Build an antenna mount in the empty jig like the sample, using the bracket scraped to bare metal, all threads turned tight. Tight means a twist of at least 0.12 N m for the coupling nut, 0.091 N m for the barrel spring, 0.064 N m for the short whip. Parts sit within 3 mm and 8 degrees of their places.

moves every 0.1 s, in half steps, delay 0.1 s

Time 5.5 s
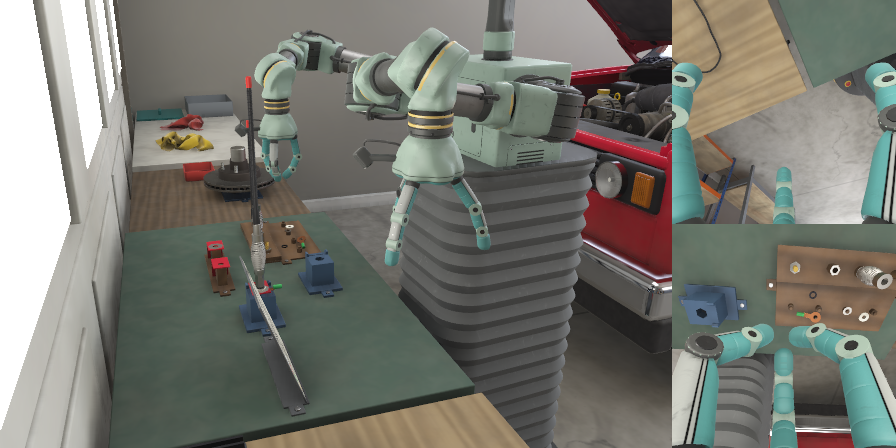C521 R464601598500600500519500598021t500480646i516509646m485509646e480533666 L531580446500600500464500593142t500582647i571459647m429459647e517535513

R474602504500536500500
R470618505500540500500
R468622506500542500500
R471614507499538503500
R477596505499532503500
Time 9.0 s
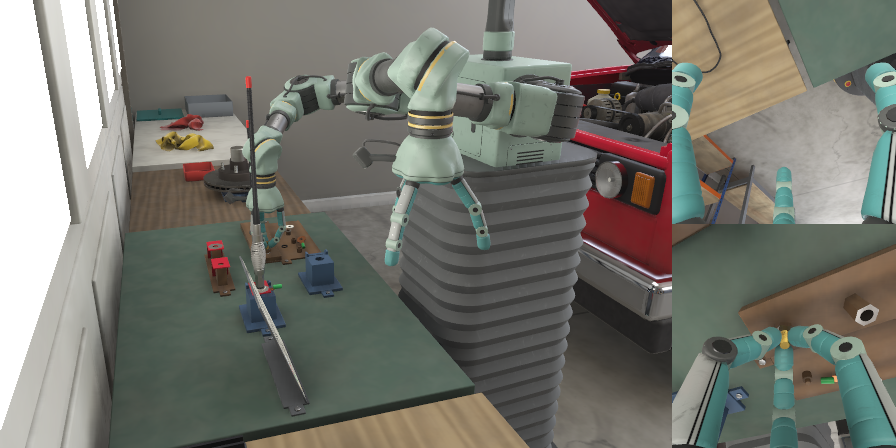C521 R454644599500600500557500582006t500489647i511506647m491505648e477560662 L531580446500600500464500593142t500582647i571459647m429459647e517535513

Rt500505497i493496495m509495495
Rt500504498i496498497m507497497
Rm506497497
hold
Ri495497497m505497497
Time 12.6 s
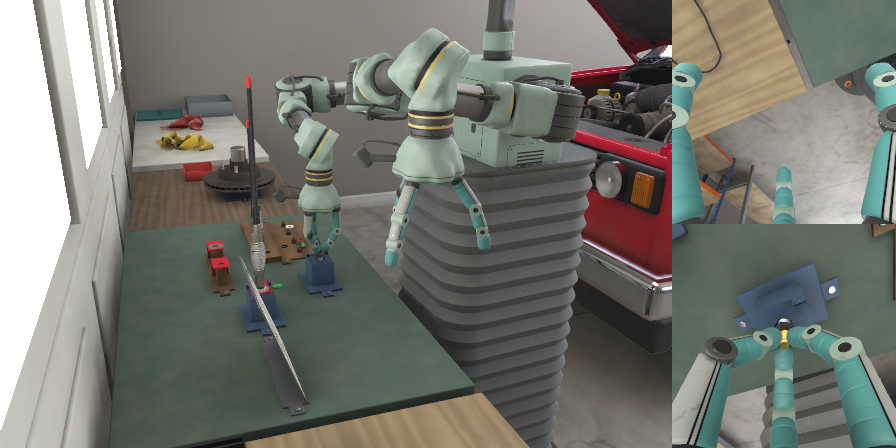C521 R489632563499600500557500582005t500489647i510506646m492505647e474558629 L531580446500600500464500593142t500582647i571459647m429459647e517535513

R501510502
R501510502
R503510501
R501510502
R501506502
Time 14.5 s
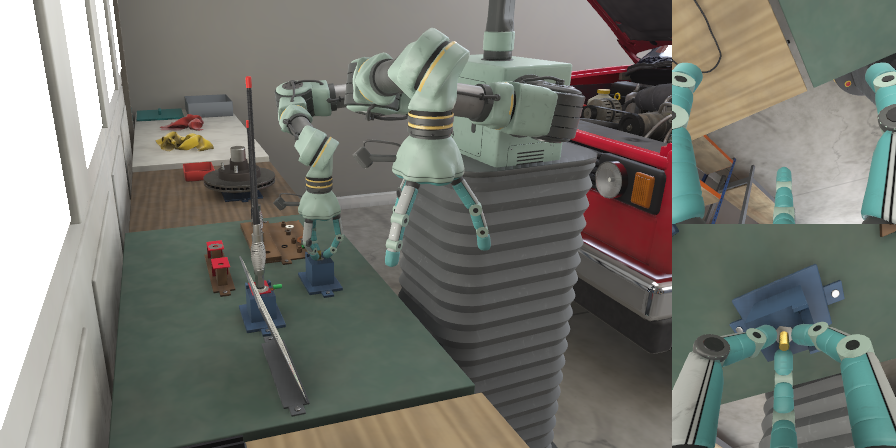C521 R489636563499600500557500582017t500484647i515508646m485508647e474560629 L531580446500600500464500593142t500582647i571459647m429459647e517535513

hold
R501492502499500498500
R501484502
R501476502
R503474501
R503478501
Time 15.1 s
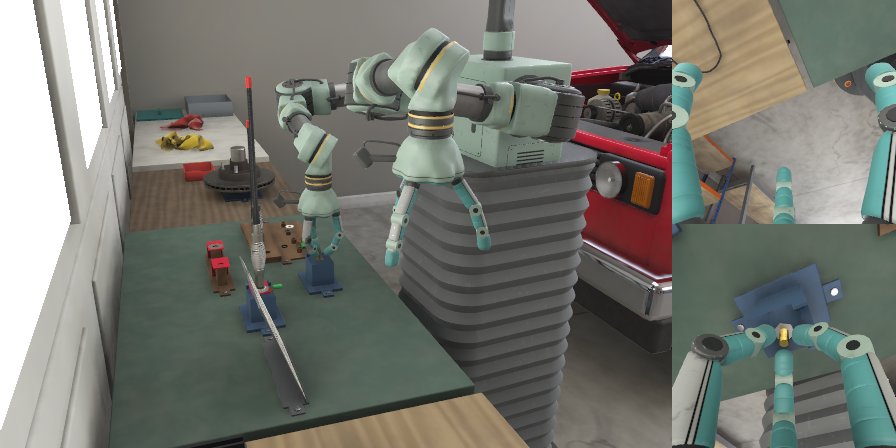C521 R489634563500600500557500582018t500483647i515509646m485508647e474559630 L531580446500600500464500593142t500582647i571459647m429459647e517535513

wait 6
R501498502
hold
hold
R501492509502508499500
R497486518505518497500
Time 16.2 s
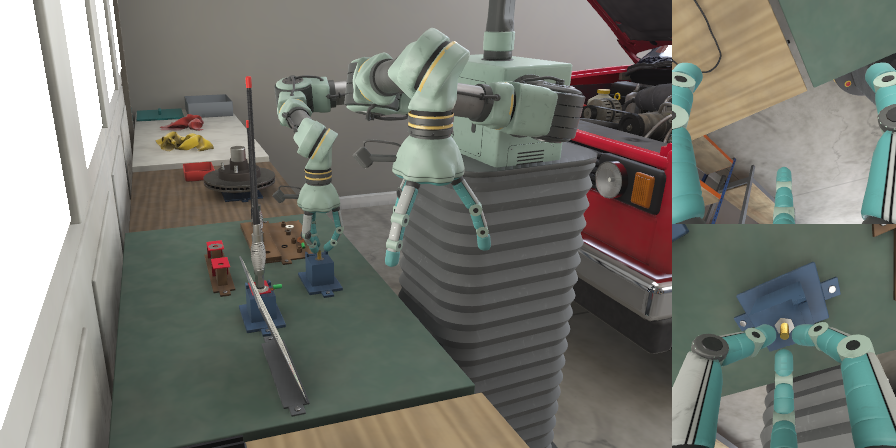C521 R489631563500600500557500582018t500483647i515509646m485508647e474557630 L531580446500600500464500593142t500582647i571459647m429459647e517535513

R487488539508542495500
R479496561514566491500
R473508584519590493500
R470514598525604494500
R464518603528610496500
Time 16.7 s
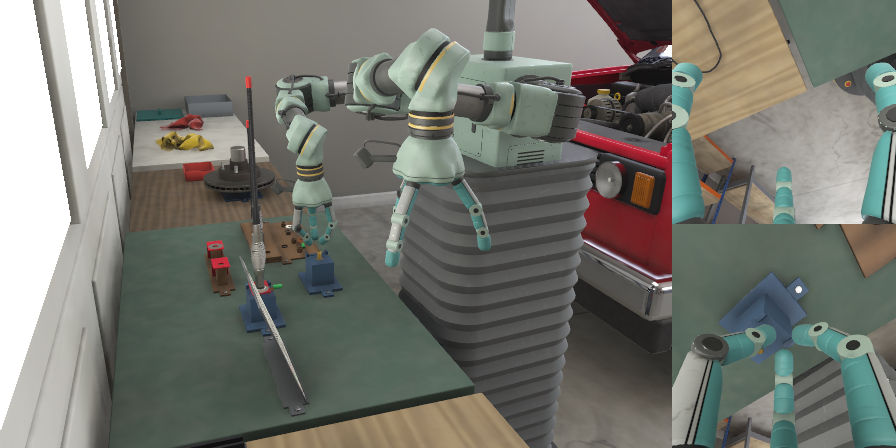C521 R486631573506600507584491554018t500483647i515509646m485508647e474558638 L531580445500600500464500593142t500582647i571459647m429459647e517535513

R464518603532612499500
R466518602535612504500
R467516604538610507500
R467516604540608510500
R467518601539606513500
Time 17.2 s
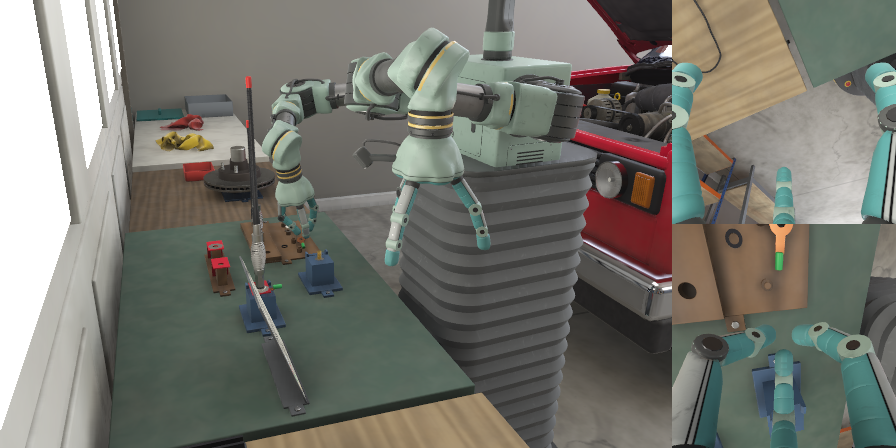C521 R477635600520595522590491457018t500483647i515509646m485508647e476563656 L531580446500600500464500593142t500582647i571459647m429459647e517535513

R472522591534594516500
R481526578528576518500
R495528555517548513500
R501528532509524506500
R506520513
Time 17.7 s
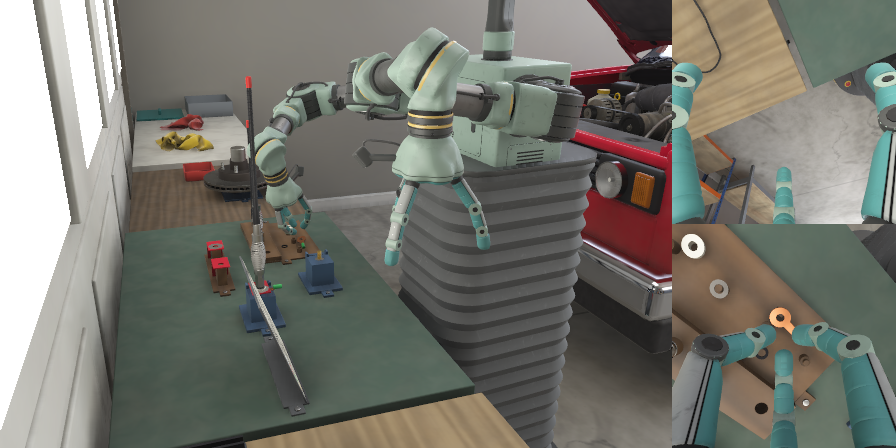C521 R472642618526592528548513413018t500483647i515509646m485508647e480567666 L531580446500600500464500593142t500582647i571459647m429459647e517535513

hold
hold
hold
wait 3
R503496498
hold
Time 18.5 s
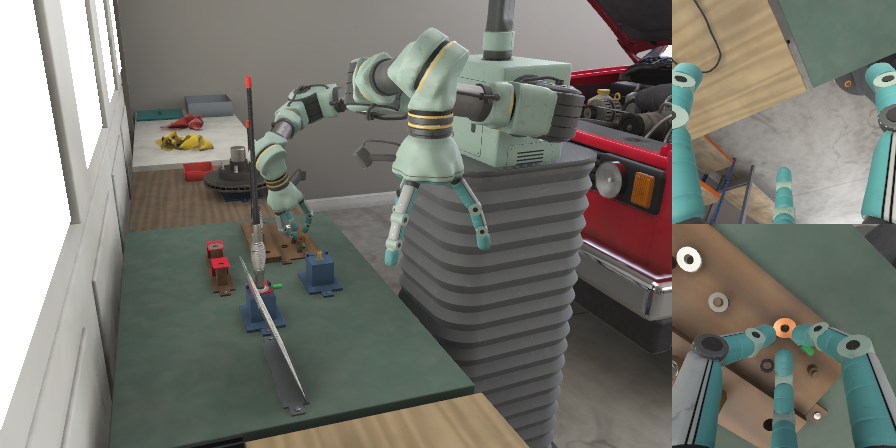C521 R472644619526592528546514412018t500483647i515509646m485508647e480568666 L531580446500600500464500593142t500582647i571459647m429459647e517535513

hold
hold
R506508501
R508518505502502499500
R510526508
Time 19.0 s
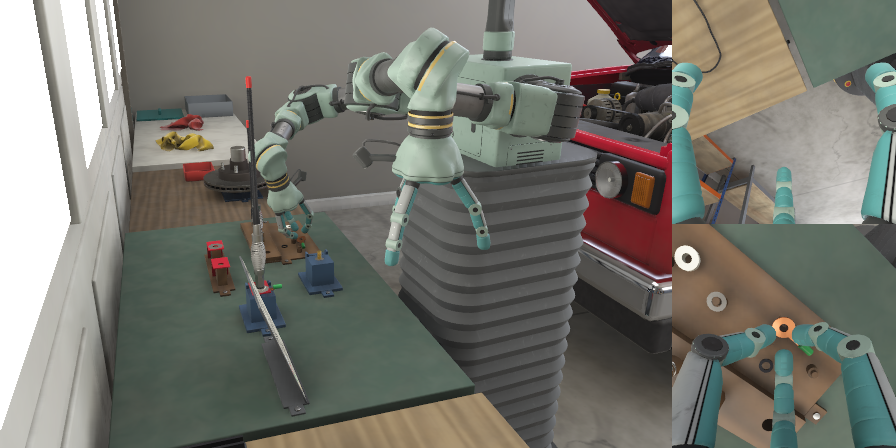C521 R473645619526592528546514412018t500483647i515509646m485508647e480568666 L531580446500600500464500593142t500582647i571459647m429459647e517535513

R509522506
R508514505
hold
hold
hold
Rt500505500i496498500m505497500
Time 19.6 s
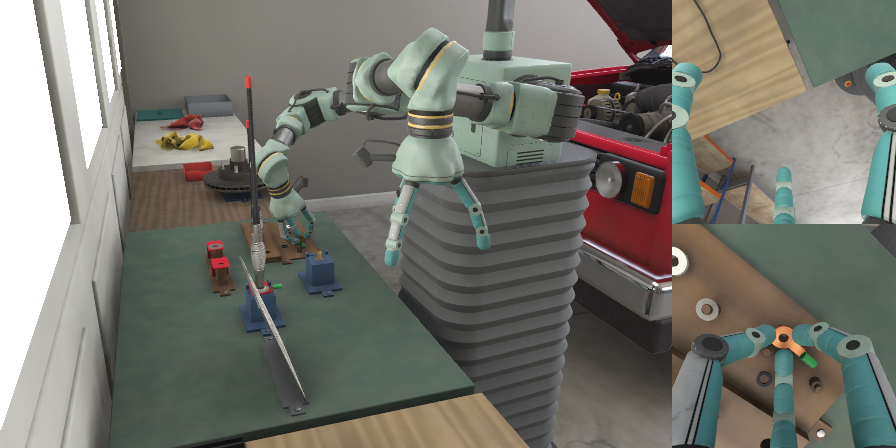C521 R474649620527592529546514412018t500483647i515509646m485508647e481571666 L531580446500600500464500593142t500582647i571459647m429459647e517535513

hold
Rt500505500
R503498501t500505500i496498500m505497500
Rt500501500i498499500m503498500
Rt500503498i496498498m505497497
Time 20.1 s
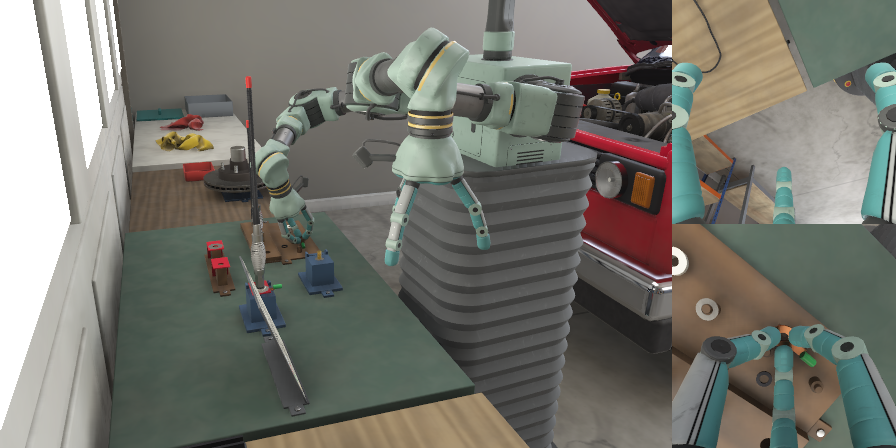C521 R474648620527592529546514412009t500488648i511507647m489506648e481571666 L531580446500600500464500593142t500582647i571459647m429459647e517535513

Rt500506496i492495495m509495494
Rt500509495i490494493m511494492
Ri490494494
hold
hold
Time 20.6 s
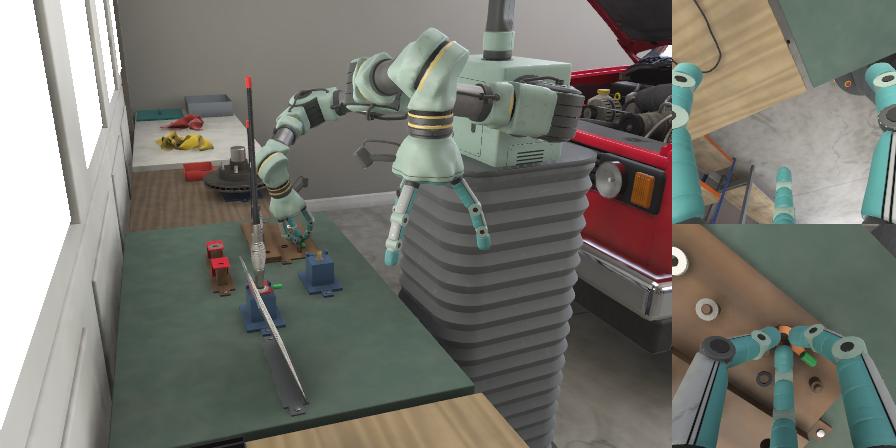C521 R474649620527592529546514412009t500488647i512507647m489506647e481571666 L531580446500600500464500593142t500582647i571459647m429459647e517535513

R502482496500498500500
R501466490499494498500
R506454468491478496500
R516452443482458495500
R525452413471432495500
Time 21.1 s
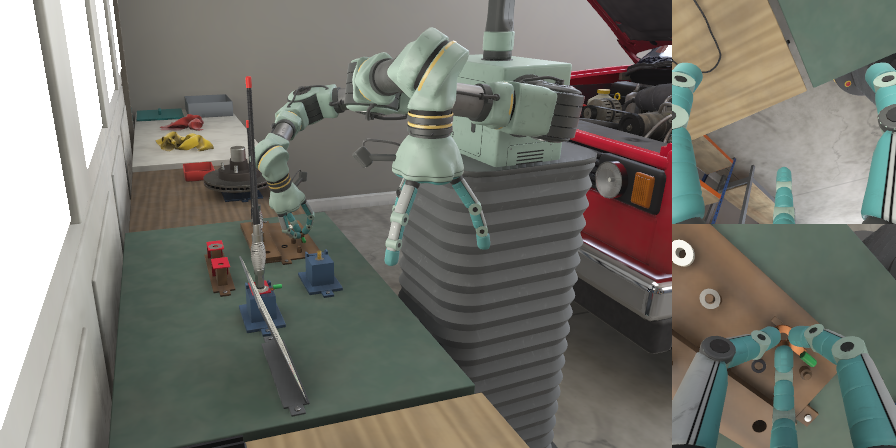C521 R474642615525593527557509418009t500488647i512507647m489506647e479567664 L531580446500600500464500593142t500582647i571459647m429459647e517535513

R534456393462414496500
R539458383458402501500
R541460382458400505500e484478441
R541458382461398510500
R539460383467398511500
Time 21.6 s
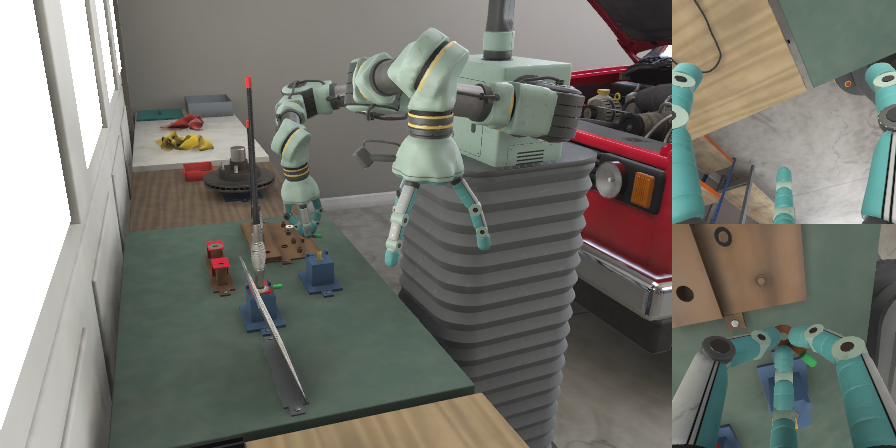C521 R482633588509599511598493480009t500488647i512507647m489506647e475562651 L531580446500600500464500593142t500582647i571459647m429459647e517535513

R539462385476400511500
R536466392484406508500
R531478411492422505500
R522494434495442503500
R512512464498466501500
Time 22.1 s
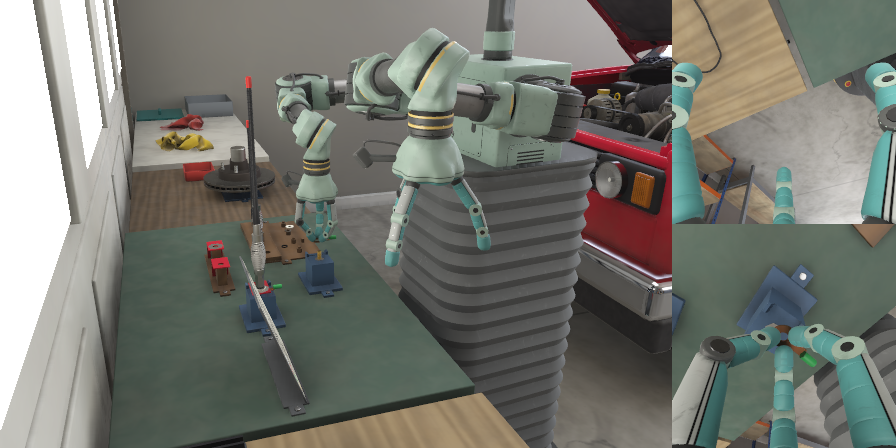C521 R489627565499600501588500548009t500488647i512507647m489506647e474556632 L531580445500600500464500593142t500582647i571459647m429459647e517535513

R506522487
R502518499499496498500
hold
hold
hold
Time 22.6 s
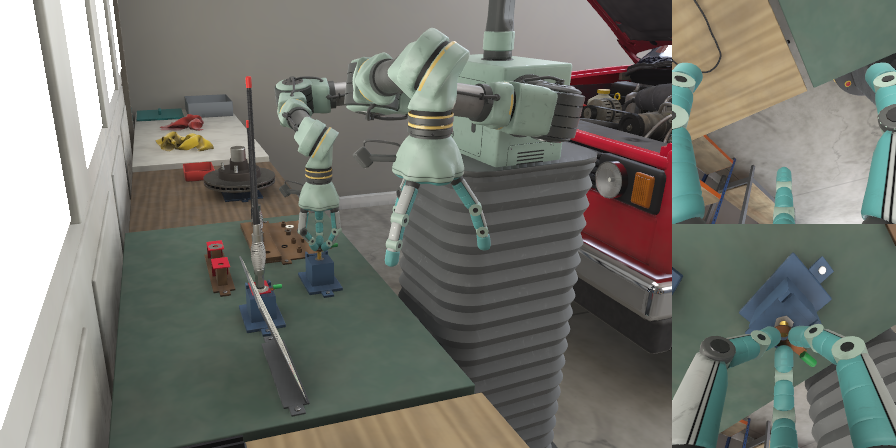C521 R489631563500600500584500554009t500488647i512507647m489506647e474558630 L531580446500600500464500593142t500582647i571459647m429459647e517535513

hold
R504500502
R505504504500498500500
R503506505
R502508503
R501508502
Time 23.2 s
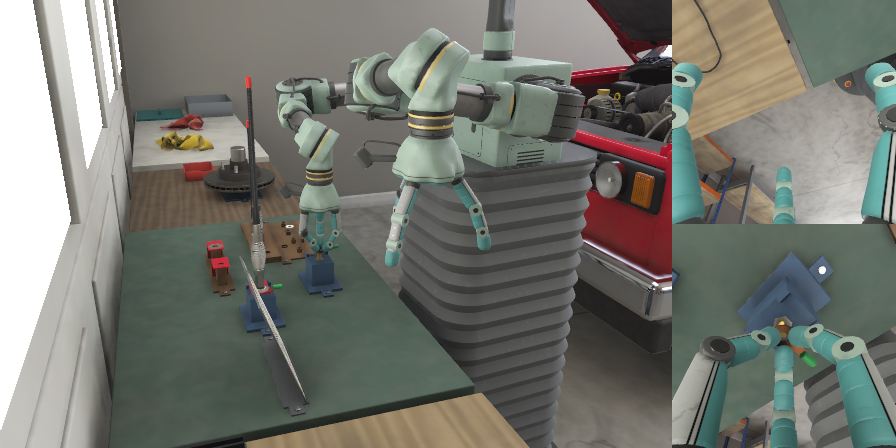C521 R490632563500600500584500555009t500488647i512507647m489506647e474559630 L531580446500600500464500593142t500582647i571459647m429459647e517535513

R501510502
R501510502
R504510502
R504508502
R504508502
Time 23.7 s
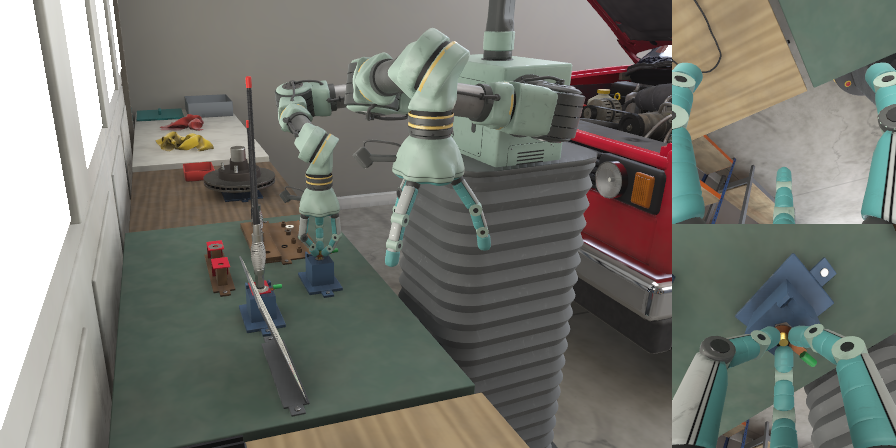C521 R489634563500600500584500554009t500487647i512507647m489506647e474560630 L531580446500600500464500593142t500582647i571459647m429459647e517535513

R501510502
R501510502
R501508502
hold
R501498502
